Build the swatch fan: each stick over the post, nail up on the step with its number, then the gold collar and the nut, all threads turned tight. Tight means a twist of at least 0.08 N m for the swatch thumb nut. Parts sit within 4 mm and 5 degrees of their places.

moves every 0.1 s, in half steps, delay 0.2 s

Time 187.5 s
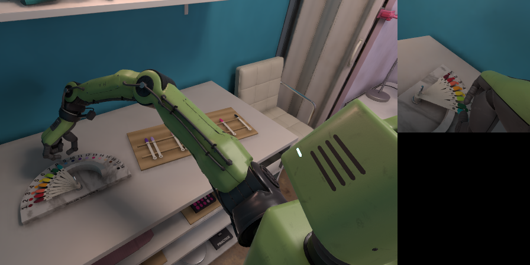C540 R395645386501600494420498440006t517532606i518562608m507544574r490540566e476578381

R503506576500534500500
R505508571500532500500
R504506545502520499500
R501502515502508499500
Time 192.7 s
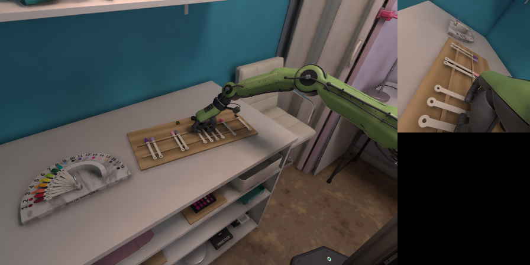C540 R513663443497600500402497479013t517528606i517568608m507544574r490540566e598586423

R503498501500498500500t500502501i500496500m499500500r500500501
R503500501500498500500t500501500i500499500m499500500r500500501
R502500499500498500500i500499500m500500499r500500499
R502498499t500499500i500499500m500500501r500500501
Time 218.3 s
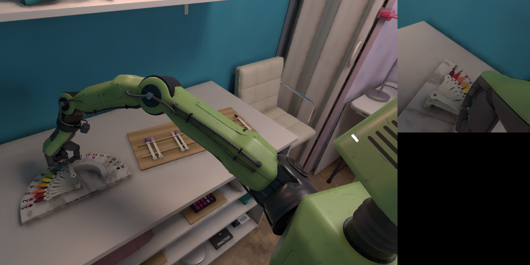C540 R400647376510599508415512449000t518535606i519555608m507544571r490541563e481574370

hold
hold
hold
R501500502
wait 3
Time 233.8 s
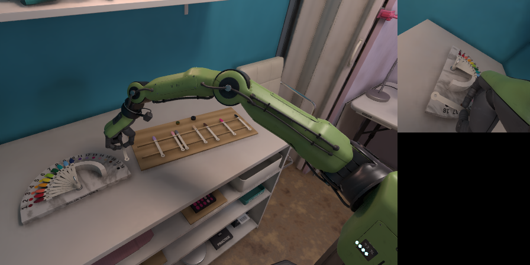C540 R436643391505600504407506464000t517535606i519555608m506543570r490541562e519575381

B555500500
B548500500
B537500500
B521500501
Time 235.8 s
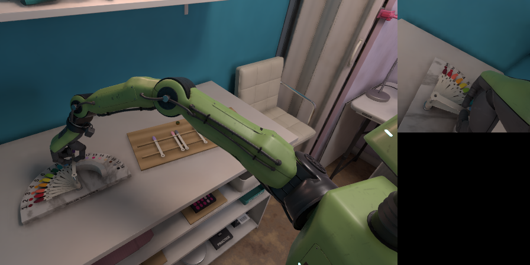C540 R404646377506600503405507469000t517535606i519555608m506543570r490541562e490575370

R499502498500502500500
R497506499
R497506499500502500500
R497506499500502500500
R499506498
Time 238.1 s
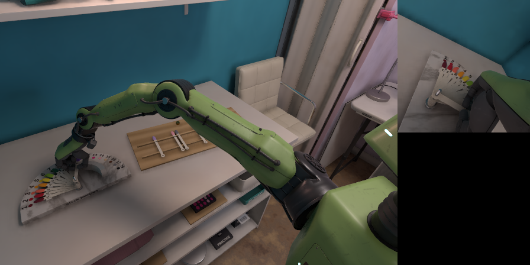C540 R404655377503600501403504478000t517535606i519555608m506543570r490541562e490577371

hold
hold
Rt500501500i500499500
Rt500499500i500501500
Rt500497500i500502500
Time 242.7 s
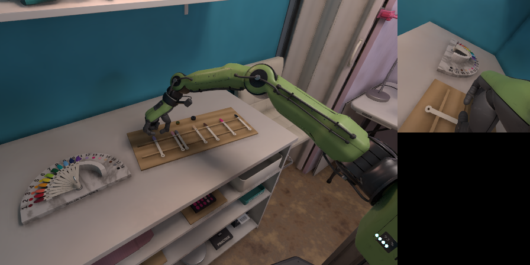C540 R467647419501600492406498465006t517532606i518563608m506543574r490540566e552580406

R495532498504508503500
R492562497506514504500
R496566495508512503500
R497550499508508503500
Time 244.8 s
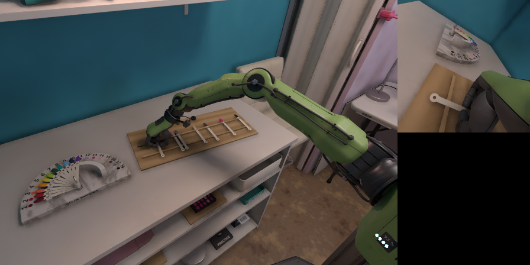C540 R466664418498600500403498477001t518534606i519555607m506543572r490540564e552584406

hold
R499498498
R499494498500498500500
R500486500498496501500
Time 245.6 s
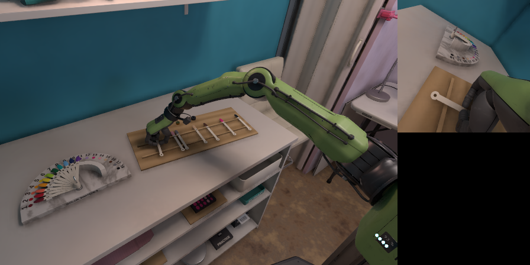C540 R466660418498600498404497474000t518535607i519555608m507543571r490540563e552583406

R500486500
hold
hold
hold
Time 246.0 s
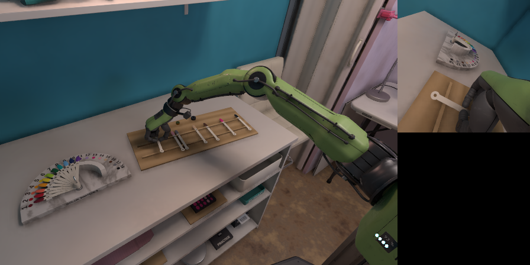C540 R466657418498600497404497471000t518535607i519555608m507543571r490540563e552582406

R481482474503498492500
R459462447506498486500
R448456429510496484500
R451458430510498484500
R456460432509498487500
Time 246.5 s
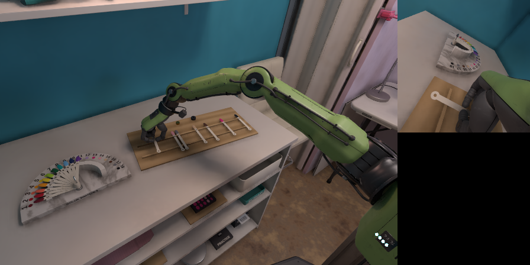C540 R461652411505600500405504470000t518534607i519555608m507543571r490540563e544579396

R460464435508498489500
R475476457505500493500
hold
hold
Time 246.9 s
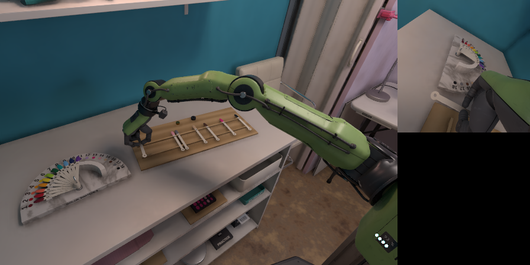C540 R452644397514599507406515469000t518535607i519555608m507543571r490540563e535580382

R502500504
hold
hold
B504500500
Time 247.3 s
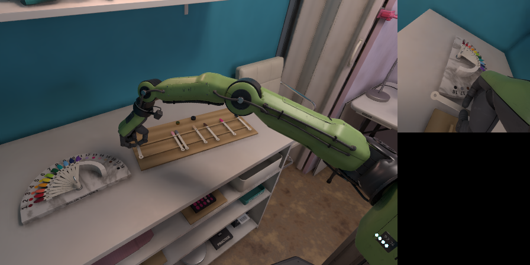C540 R452644397514599507406516470000t518535607i519555608m507543571r490540563e535580382

B514500500
B528500500
B542500499
B552500499
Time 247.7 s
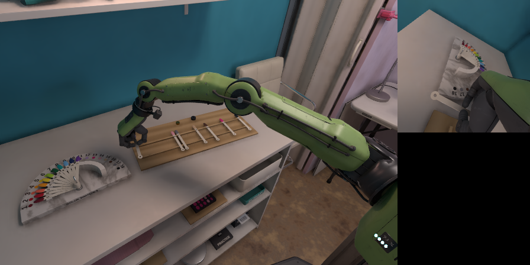C540 R449643396514599507406515470000t518535607i519555608m507543571r490540563e530580381

B558500499
B560500499
B558500499
B552500499
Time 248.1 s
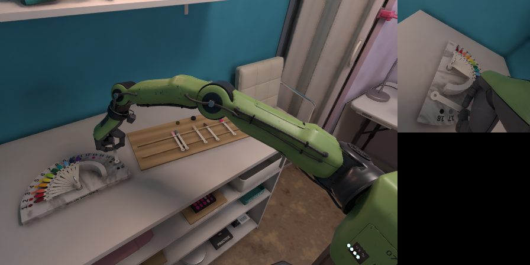C540 R427644389514599507406516470000t518535607i519555608m507543571r490540563e508580374

R502498499 B542500500
B528500500
B513500500
hold
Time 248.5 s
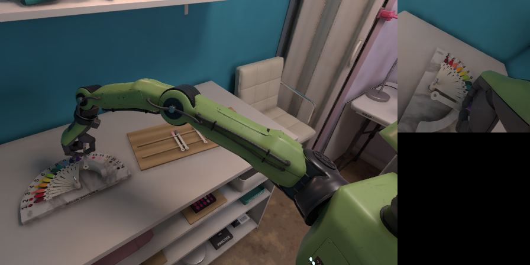C540 R407644383515599507406516470000t518535607i519555608m507543571r490540563e490580368

hold
hold
hold
R490510480497504504500
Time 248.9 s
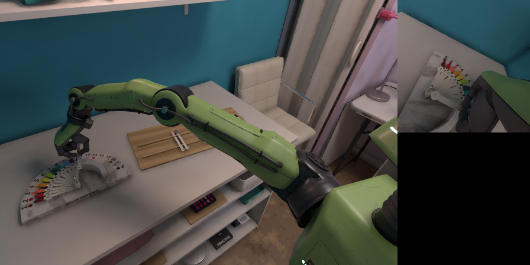C540 R407643383514599507406516470000t518535607i519555608m507543571r490540563e490580368

R485516465496508506500
R488514470497508504500
R494510487
R497506499500502500500
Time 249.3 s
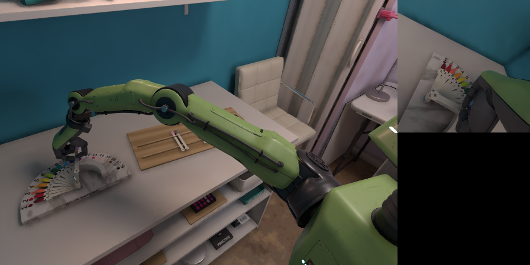C540 R405646378512599505404513473000t518535607i519555608m507543571r490540563e489579367

hold
hold
hold
hold
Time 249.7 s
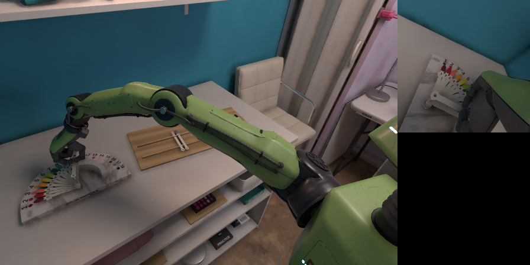C540 R404647378512599504404513475000t518535607i519555608m507543571r490540563e489579366

hold
R503500501
R503500501
hold
R500500500
hold
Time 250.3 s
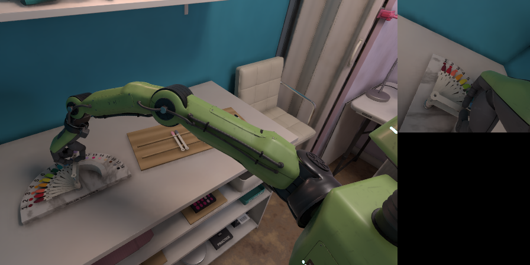C540 R404647378512599504404513475000t518535607i519555608m507543571r490540563e489579367

hold
R499504498
R496506497501502502500
R496506497
R499506498
R500506500
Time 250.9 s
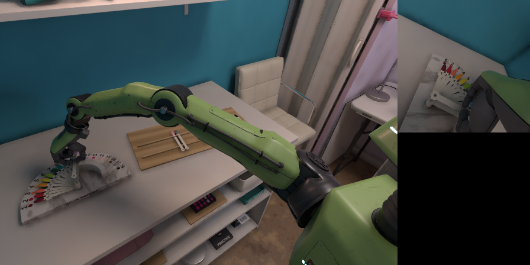C540 R404648378511599505404512476000t518535607i519555608m507543571r490540563e489579366

R500506500500502500500
R500508500
R500508500
hold
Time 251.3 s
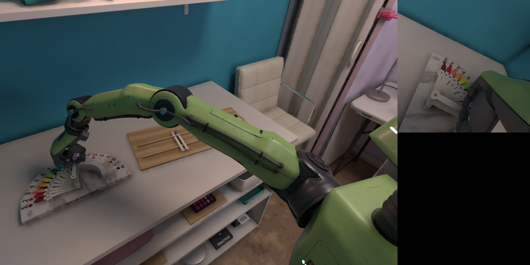C540 R404649378511599505404512476000t518535607i519555608m507543571r490540563e489579366

Rt500502499r500501499
hold
hold
hold
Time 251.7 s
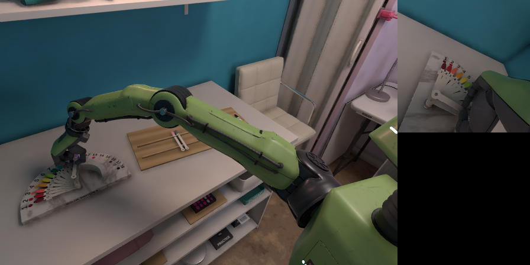C540 R404650378511599505404512477000t517535607i519555608m507543571r490541562e489580366

hold
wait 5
R500502500
R500502500501500502500
R498504501
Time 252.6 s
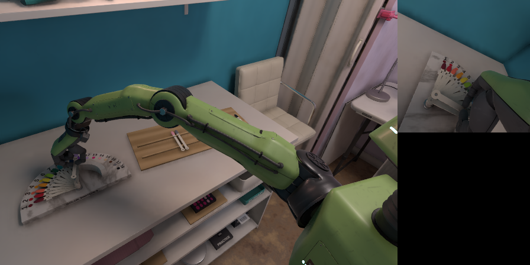C540 R404650378511599505404512477000t517535607i519555608m507543571r490541562e489580366

R500502500
hold
R500502500
hold
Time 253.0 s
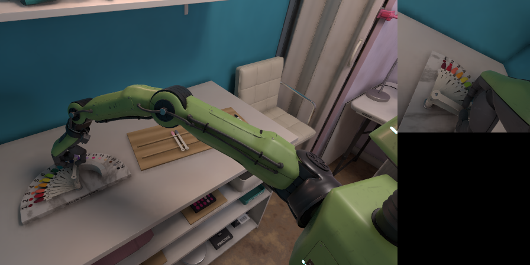C540 R404650378511599505403512477000t517535607i519555608m507543571r490541562e489579367

hold
hold
R506508499497502499500
R512514501
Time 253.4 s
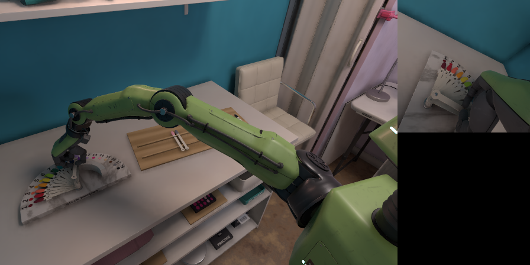C540 R404651378511599505403511477000t517535607i519555608m507543571r490541562e489580367

R511518504496502502500
R508516503496504506500
R507510501
hold
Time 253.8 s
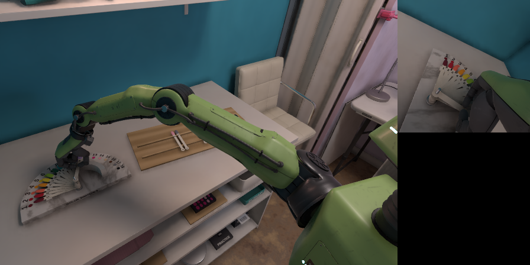C540 R405654378509600502403509479000t518535607i519555608m507543571r490541562e490579369

hold
R499500498
hold
hold
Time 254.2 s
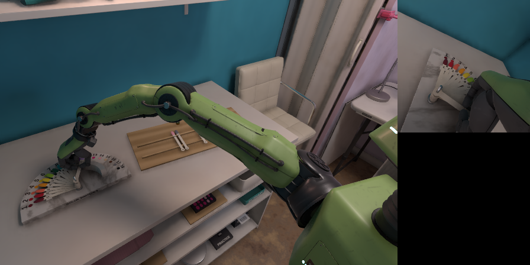C540 R406655378508600502403509479000t518535607i519555608m507543571r490541562e491578370

hold
Rt501500500i500499500
Rt500498500i500502500
Rt500497500i500503500
Rt500495501i500505500
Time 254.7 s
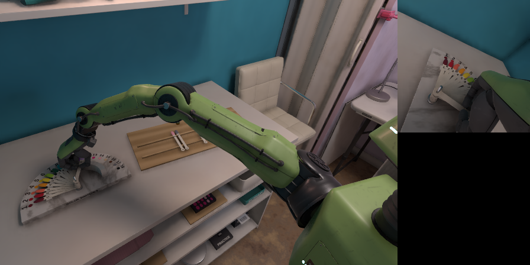C540 R406655378508600502403509479000t518534607i519555608m507543571r490541562e491578370

Rt500498500i499506500m500500502r500500502
Rr500499503
Rt500501499m500500503r500499503
hold
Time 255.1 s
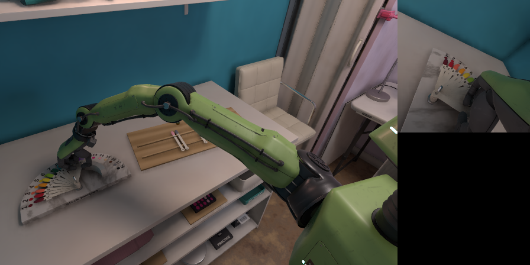C540 R406655378508600502403509479006t518531607i518561608m507543572r490541564e491578370

Rr500500501
R500496500
R500492500
R500484500498498501500
R502474499497496499500
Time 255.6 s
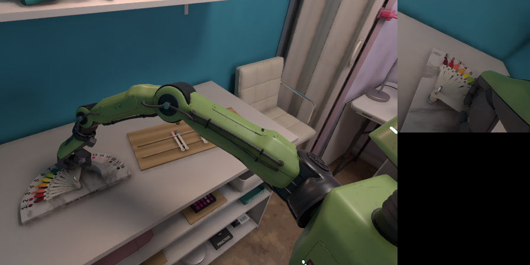C540 R406654378509600502403509479006t518532606i518562608m507543574r490540566e491578370

R508464516496494502500
R518454547494494505500
R531464574492494506500
R543488584494494505500e539508557
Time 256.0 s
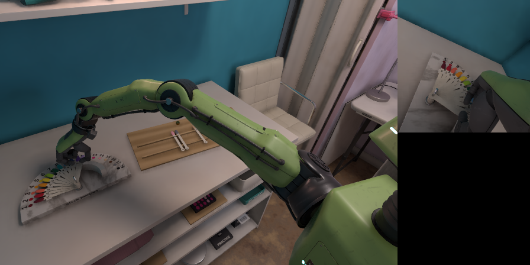C540 R407647382507600499403506475006t518532606i518562608m507543574r490540566e494576374

R547514584497496504500
R549528579499496503500
R553534577499496503500
R553524579497496504500
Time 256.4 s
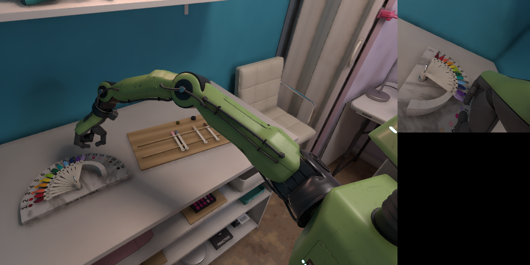C540 R416648400504600496404502472006t518532606i518562608m507543574r490540566e502579386

R556522580498496505500
R556526575500496504500
R545524556502496504500
R522512527501498502500
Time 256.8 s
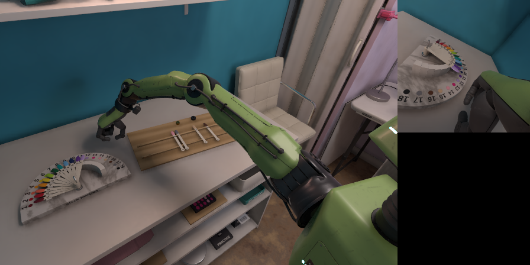C540 R428654417500600495405498469006t518532606i518562608m507543574r490540566e510586396

hold
hold
hold
hold
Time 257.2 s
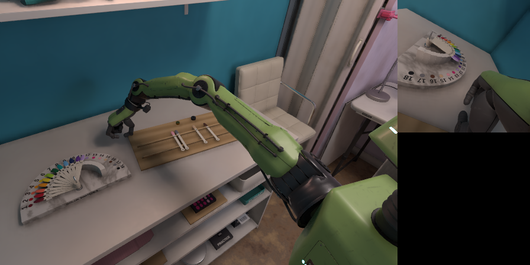C540 R430655420499600495405498468006t518532606i518562608m507543574r490540566e512587398

B498500500
B492500500
B483500500
B473500501
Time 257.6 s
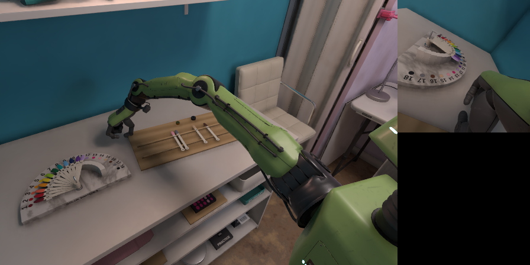C540 R431655420500600495405498468006t518532606i518562608m507543574r490540566e513587398

B465500501
B457500501
B450500501
B444500502
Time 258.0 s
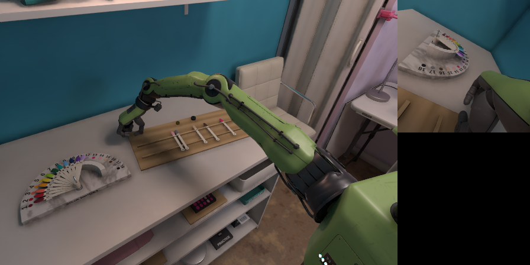C540 R444655424500600495405498467006t518532606i518562608m507543574r490540566e526587402

B438500502
B434500502
B431500502
B429500503
